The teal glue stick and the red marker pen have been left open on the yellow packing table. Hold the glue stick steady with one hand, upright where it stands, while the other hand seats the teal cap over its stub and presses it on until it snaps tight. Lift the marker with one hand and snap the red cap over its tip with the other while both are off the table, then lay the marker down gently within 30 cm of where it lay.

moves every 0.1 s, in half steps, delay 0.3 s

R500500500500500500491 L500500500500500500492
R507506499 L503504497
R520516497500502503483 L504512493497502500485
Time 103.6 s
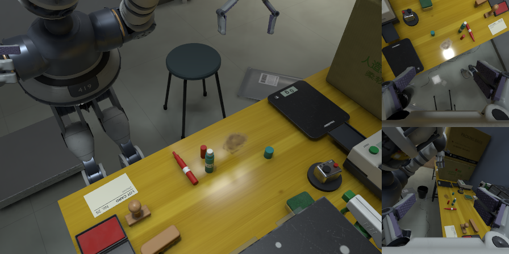C549 R411599386593520532536474411120e303626376 L536620438495592461401490490120e478576431

R541534496503502506500 L508524483492504500500
R562552491503504508476 L515538473487506499477
R578566490504504510500 L520548466484506499500
R585572488504506513492 L521552465483506497493
R585572488504506513500 L521552465483508497500
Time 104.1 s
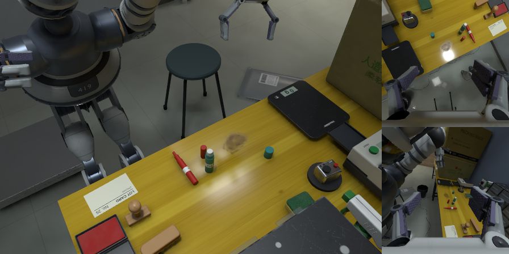C549 R417603386592522531536476410099e305625374 L537624436494590457401490492102e479576431

R588574488503508511491 L521552465483508497493e528520494
R588574486503508511500 L521552465483508497500e531522494
R586574487504508513491 L521554465482508496492e531522497
R586570490506506511500e585446466 L520552466483506497500e533520501
R582566491504506510500e589408487 L518548467483506497500e533522501
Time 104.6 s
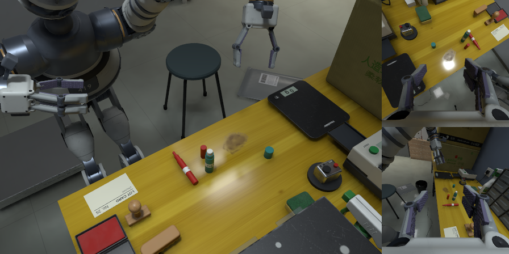C549 R439622383591530529535482408077e319619360 L542637427492583445400491500082e485580430

R576564489501506510492e599386505 L520546469483506497493
R576570483501508513500 L520550466483506497500
R583572479501510513491 L521552465483508497492
R586572479503508511500e627466505 L521552465483508497500
R589572481503508511492e616504497 L521554465482508499493
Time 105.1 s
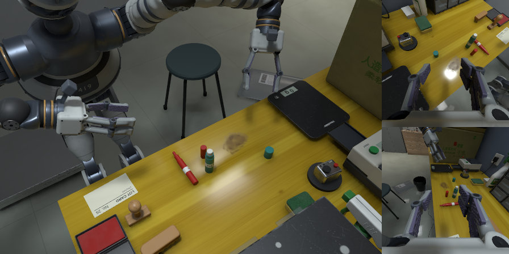C549 R461640381589537527533490406060e343603353 L547650418490574434401494508067e493586430

R586572484504508513500e609528496 L520554463483506497500
R588572486503508514495e603532501 L521552465483506497496
R586568487503508511500 L523548466483506497500
R575562490503506508500 L518544470484506499500
R554544491503504506500 L513532479489504497500
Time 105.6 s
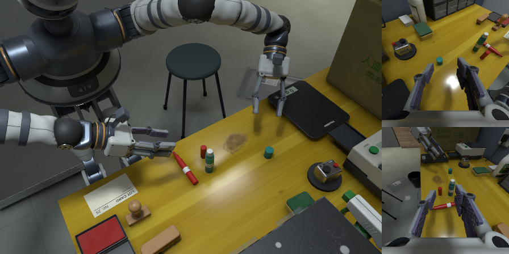C549 R483658377585546524529497404040e373599352 L552664408486564424401497516049e504595431

R531528494501504504500 L507520487492502497500
R517514497 L503510492
R508506500 L500506494
hold
hold
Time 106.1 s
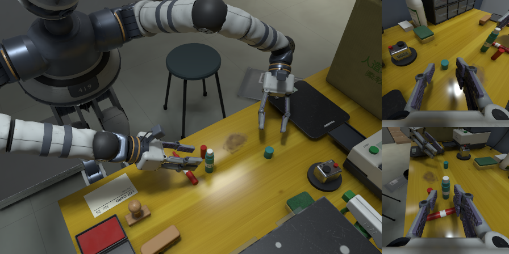C549 R497670375583551523526501403038e390609353 L556673403483556419402500520048e511603434

R501498499
hold
R504504501 L500504494
R511514503 L499514487
R523528506 L497526477e500522486
R534542508 L494536469e496528479
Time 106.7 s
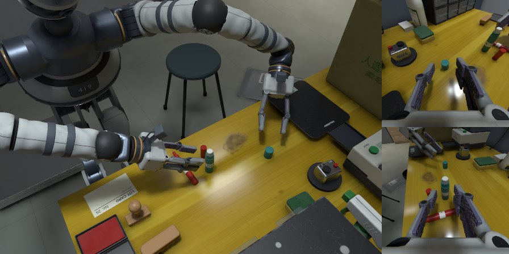C549 R498671375583551522525500403038e392609354 L556673402484556419402500520048e511604434

R538546510499500499500 L491540463503500500500
R533540510 L493534467
R527526507 L494524475500500500500
R520516506 L497516483
R513510504 L497512489
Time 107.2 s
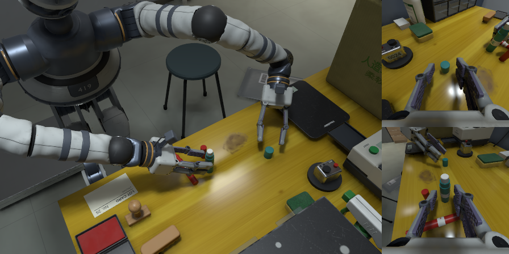C549 R505678376583552522526500403038e398616355 L555680396483556419402500520048e510609430

hold
R501502499
hold
R500500500500500500462 L501500501500500500460
L500500500500500500460
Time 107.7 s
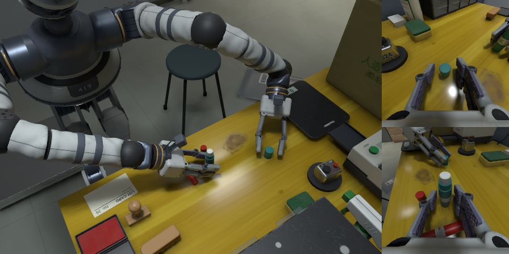C549 R509683378583551522526500403038e403621357 L554684391483556419402500520048e510612429

R500500500 L500500500500500500460
hold
hold
L500500500500500500460
L500500500500500500476
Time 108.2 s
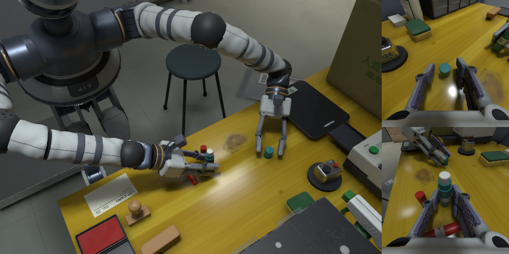C549 R509683378583551522526500403024e403621357 L554684391483556419402500520048e510612429

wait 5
L500488500
L500474500
L496452499500502500500
L487434496500504500500e477456497
L469420492500510500500e465450490
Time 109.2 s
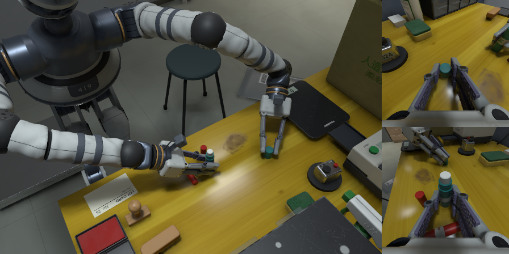C549 R509683378583551522526500403023e403621357 L554683391483556419402500520023e510611429

L449416486500516500500
L431426479500522500500
L418438475500524503500
L408464473500526503500e445472476
L401484472500526503500e442484470
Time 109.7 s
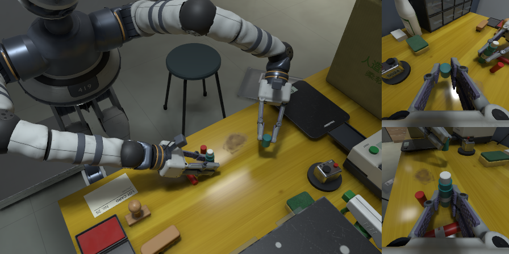C549 R509683378583551522526500403023e403621357 L548667390479556420403501525023e503599427

L398498472500524503500
L400504473499522501500
L418506478500518500500
L439506485501514501500e463500483
L466506492
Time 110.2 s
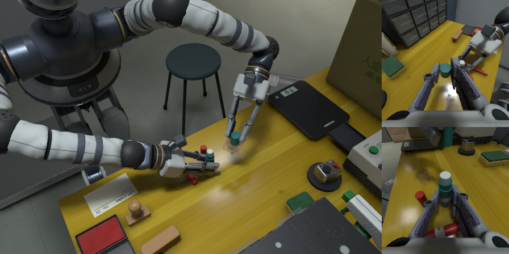C549 R509683378583551522526500403023e403621357 L525658383464556426410500544023e488591422

L484506496
L494504497
L497504500
hold
hold
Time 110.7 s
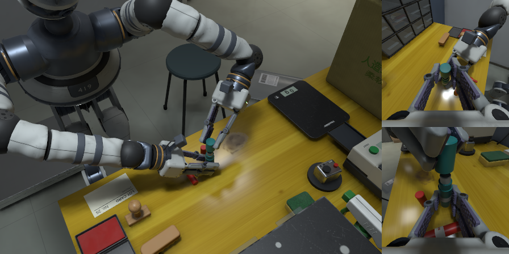C549 R509683378583551522526500403023e403621357 L511659380457556430415500552023e479590418

hold
L501504499
L501508499
L501512499497500500500
L501516499
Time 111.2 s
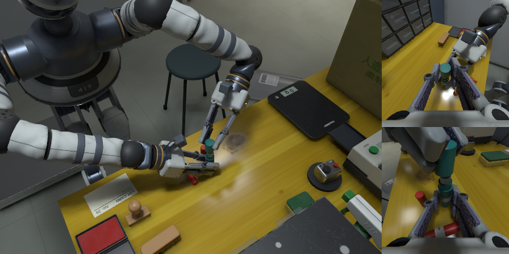C549 R509683378583551522526500403023e403621357 L511660380457556430415500552023e479590418

L500518500
L500518500
L500516500
L500514500
L500510500
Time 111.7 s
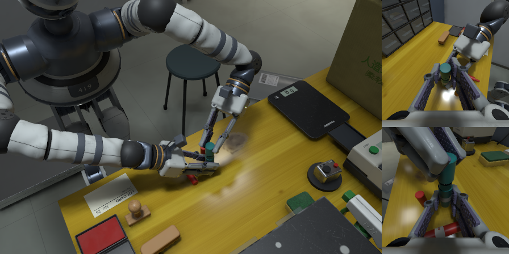C549 R509683378583551522526500403023e403621357 L511663380456555429415500552023e481592418

L500506500
hold
hold
hold
L500502500
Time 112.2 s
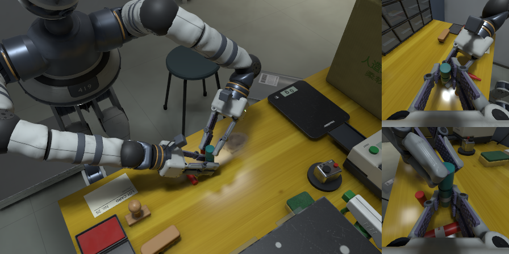C549 R509683378583551522526500403023e403621357 L511666379457555429415500552023e482593417

L500506500
L500508500
L500510500
L500510500
L500514500
L500516500
L500516500
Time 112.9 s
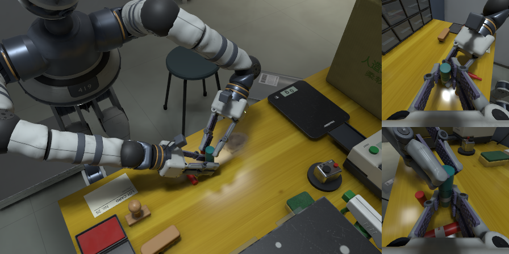C549 R509683378583551522526500403023e403621357 L511667379456555429415500552023e483594417

hold
L499514499
R500502500 L499510499
L500504500e490504493
R500504500 L500500500
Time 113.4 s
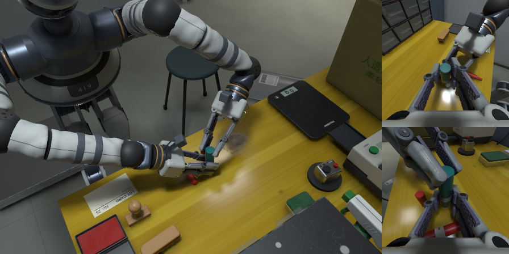C549 R509683378583551522526499403023e403621357 L511667380456554428415501553023e484594417

L500498500
L500496500
hold
hold
R500502500 L500500500
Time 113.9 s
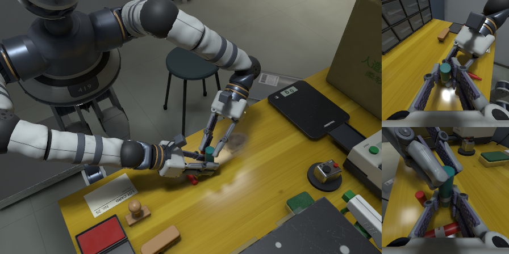C549 R509683378583551522526499403023e403621357 L511667380457556429415500552023e482595417

R500502500500500503515 L500502500500500500521
hold
R501500499
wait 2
R500500500
R499500501 L501500501
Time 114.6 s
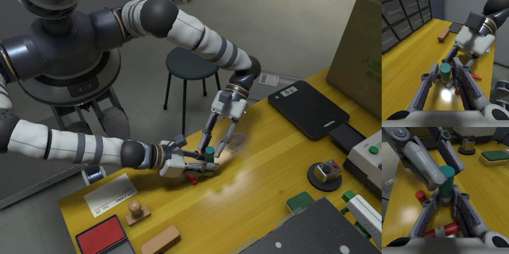C549 R509683378583552522526500403035e403621357 L511667380457556429415500552041e482595417

R490492499 L504492507
R480482494 L510482516
R465468490499502499500 L518466530
R455458489500504500500 L524458541
R458460492500510500500 L521462541
R467470493500518500503 L513478532499498501500
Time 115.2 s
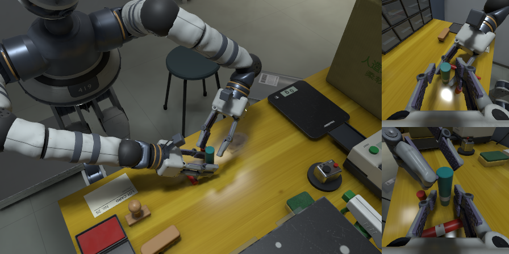C549 R507681377583552522526500403038e401618356 L512666381457556429415500552044e483593417

R480482497501528501500e517422545 L504496521499496501500
R490488499501536501500e533430558 L499508516500496500500
R493494499499540501500e538444561 L494512511500496500500
R493496499500540503500 L494512511500496500500
R493498499503540506500e537458565 L494514511501494501500e496506493
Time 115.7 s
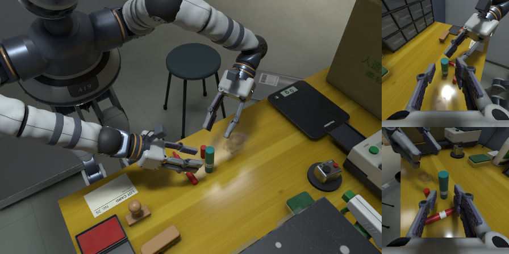C549 R498672375585551511513500401038e397601360 L516659390458555428414500551044e486589422

R494498500506536511500e534462565 L496514510
R496500501509534517500e527464564 L494514508500496500500
R497500503513530521500e523466565 L494512511500494500500
R496502504516530524500e524468572 L493514513500494500500
R496500504516528524500e526468588 L494510511500496500497
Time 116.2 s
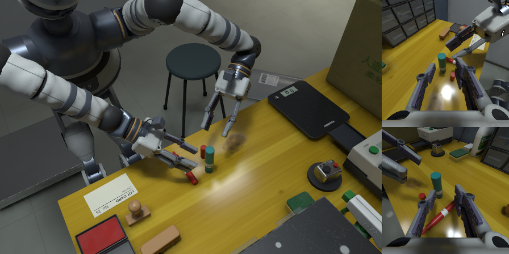C549 R496671375582554483479502402041e406589375 L515662393461555426412500547044e485590421

R497500506513524521500e527474592 L496510510500496500500
R499500504513522518500e523486576 L497510508
R500496500510520516500e511496537 L496508507500496500500
R500500503513522518500e500512475 L494512508
R494502506516526521500e494528429 L494512508500496500500
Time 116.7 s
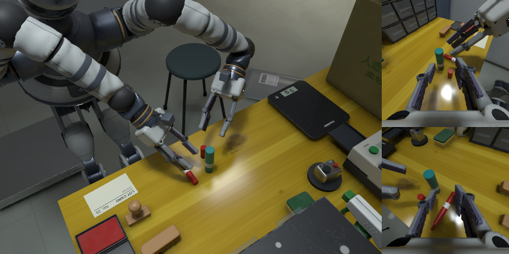C549 R495671375565571473455507411041e412581393 L513665395464555425410500543044e485590421

R492504506518528524500e497542421 L496512510500494500500
R493504504517528525500e507552436 L494514511500494500500
R494500503517528525500e515554453 L494512511500496500500
R496500501516528524500e521554470 L494512511501496501500
R496502501516528521500 L494514511501496501500
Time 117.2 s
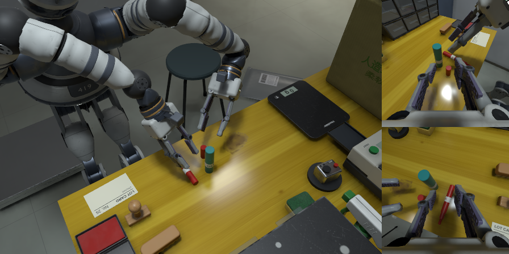C549 R495671376545584470436508424041e413585388 L512668398467555423408500539041e486591421

R496504504514526520500 L496512510500496500500
R499500504510520516500 L497508508500496500500
R499502501507512510500 L497506506
R500504500503506506500 L497504500
R500506500 L499504496
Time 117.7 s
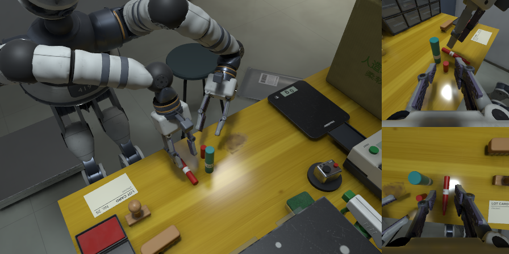C549 R493671377520595475418502443041e418597381 L511671400470555422407500536041e487592421

R500504500500500500500
hold
hold
hold
Re501508493
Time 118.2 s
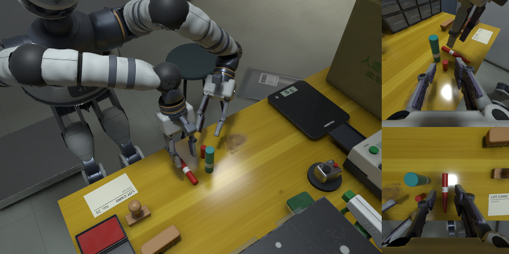C549 R493672378513597478415500447041e420600383 L510672401471555422406500535041e487592421

Re499526476
Re497540466
Re497552463
Re500554469
R501504499e503556477 L499502499e497500497
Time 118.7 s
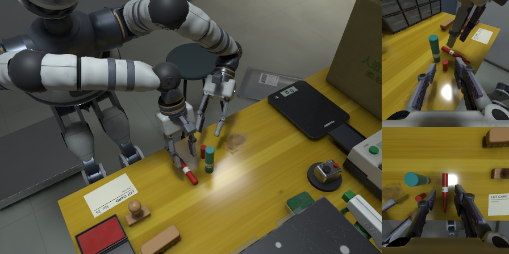C549 R493671378514597478415500447041e420602381 L510672401471555422406500535041e487592421

R501516496e504548484 L496512490e500508494
R504530493e504536493 L493524479e500516489
R506546492 L489538469e497524483
R508550491 L487542465499498499500e496528482
R506546492 L487538468
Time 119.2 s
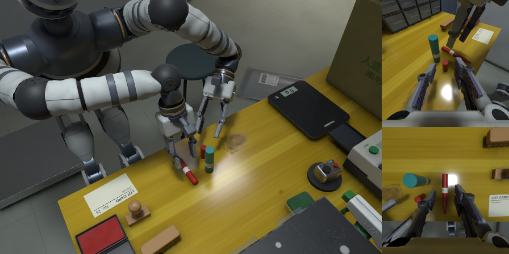C549 R493673377514597478415500447041e420615374 L510674399471555422406500535041e487593420

R504534493 L490528473
R501522496 L493518482500500500500
R503516497 L494512489
hold
hold
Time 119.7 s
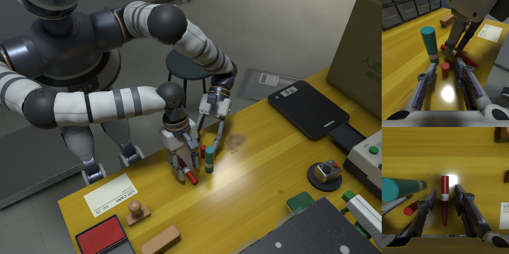C549 R495684375514597478415500447041e421622373 L507683391471554421406500534041e486599416

R500500500500500500460 L500500500500500500460
hold
hold
hold
hold
hold
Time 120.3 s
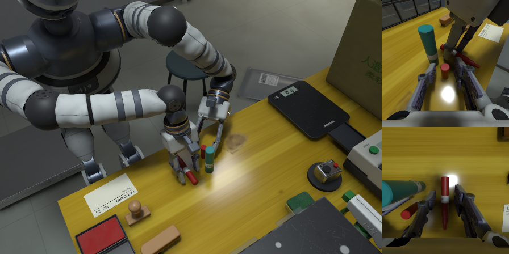C549 R495686375514597478415500447040e421623374 L506684390471554421406500534041e486600416

hold
hold
R499492499501500499500 L501492501499500499500
R497482497 L501484501497502497500
R496468496503502497500 L501468504496506493500
R496460496504502496500 L503460506493508490500e489478506
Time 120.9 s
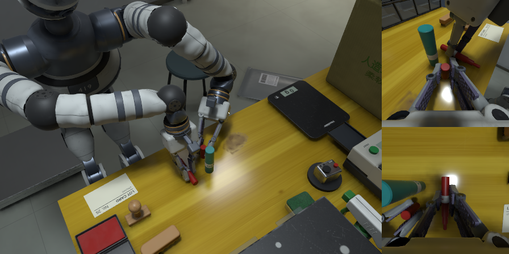C549 R495686375514597478415500447017e421623374 L506684390471554421406500534016e486600416

R497460494507504493500 L500458506489510486500e490480507
R497468494507504490500 L494468506484514484500
R499482496508504489500 L486480509482516479500e514482520
R500488494510506487500 L483486509479518476500e521484521
R499496493511506489500 L479494510477520475500
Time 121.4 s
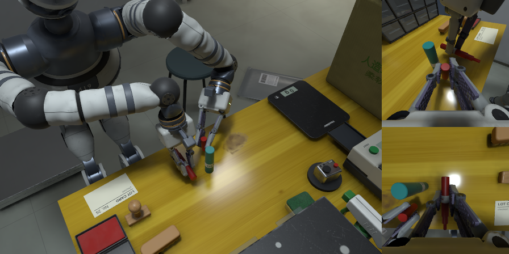C549 R494677374518597481414506449017e418619371 L507675392471552419409511540016e484595417

R499498493511506486500 L479496510477522475500
R500496494511506486500 L479496510479522473500
R499496496511506486500 L479496510479520473500e517502508
R499496496511506486500 L479496510477520475500e525498517
R499496496511506486500 L479494510477522475500e525500517
